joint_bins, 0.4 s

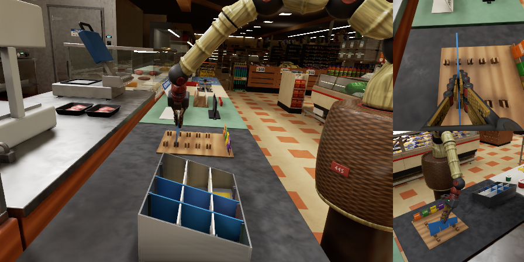R joints 43 57 21 59 -49 41 -72, 514 -635 98, -20 -49 -85, -92 39 -1, 3. Torso joints 410. Camera 901 475 425, -38 -88 -30, -92 38 6

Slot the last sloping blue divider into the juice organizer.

114 82 150 172 102 99 131 0 128
